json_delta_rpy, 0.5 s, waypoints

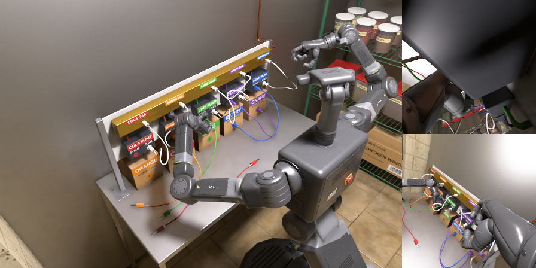R 334 -312 458, 21 43 -88, 78 46 41, 19, tips 16 23 106, 17 70 108, 6 44 74, -10 40 66, -22 39 59. L 571 23 216, 26 -97 -4, 0 -4 100, 1, tips 16 -37 104, 18 -60 109, 6 -45 63, -10 -43 56, -22 -42 51. Base. Camera -347 760 1103, 61 -46 -64, -64 -77 -6

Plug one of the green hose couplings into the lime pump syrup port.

{"right": {"position": {"x": 0.3, "y": 0.2, "z": -0.2}, "thumb": {"thumb_x": 0.1, "thumb_y": -0.6, "thumb_z": 0.5}, "index": {"index_x": 0.1, "index_y": 0.5, "index_z": 0.1}, "middle": {"middle_x": 0.5, "middle_y": -0.2, "middle_z": -0.2}, "ring": {"ring_x": 0.0, "ring_y": -0.3, "ring_z": -0.6}, "little": {"little_x": -0.1, "little_y": 0.0, "little_z": -0.6}}, "left": {"position": {"x": 12.8, "y": 2.1, "z": 3.1}, "rotation": {"roll": 0.0, "pitch": -0.6, "yaw": 0.2}, "grip": 0.00, "thumb": {"thumb_x": 6.0, "thumb_y": -23.3, "thumb_z": -15.2}, "index": {"index_x": 7.1, "index_y": 28.5, "index_z": -21.3}, "middle": {"middle_x": 0.0, "middle_y": 0.0, "middle_z": -0.1}, "ring": {"ring_x": -0.1, "ring_y": -0.2, "ring_z": -0.1}, "little": {"little_x": 0.3, "little_y": 0.0, "little_z": -0.1}}, "base": {"forward": -0.2, "left": 0.1, "turn_left": 0.0}}
